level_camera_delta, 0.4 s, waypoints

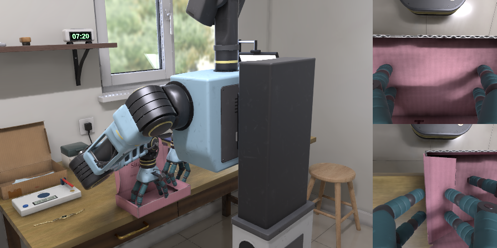R -57 542 1233, -9 99 -8, -73 -12 -68, 27, tips 19 -21 131, 19 21 131, -19 22 131, -19 -21 131. L -152 571 1133, 0 100 0, -73 0 -68, 112, tips 19 66 131, 19 -66 131, -19 -66 131, -19 66 131. Base. Camera 584, -1 25 97, 100 3 0

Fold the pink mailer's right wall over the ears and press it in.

R500508501506500493480t500510497i500486496m500484495r500517495 L500509499500500500489t500495502i500505501m500505502r500493503 B500500500
